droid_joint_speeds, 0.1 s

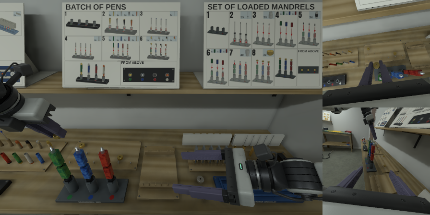R joints 114 52 -143 121 -131 -20 30, 422 -35 1000, 23 91 -34, 97 -24 0, 100. L joints 128 76 -114 118 84 -77 46, 483 365 1062, 46 3 -89, 6 -100 0, 24. Torso joints 375. Base. Head 4 31. Camera 160 6 1367, 85 6 -52, 7 -100 0

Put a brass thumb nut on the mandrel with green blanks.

[0.00, 0.00, 0.00, 0.00, 0.00, 0.00, 0.00, 0.22, 0.18, 0.21, 0.21, 0.38, 0.15, -0.36, 0.15, 0.89, 0.000, 0.000, 0.000, 0.00, 0.00, 0.00]
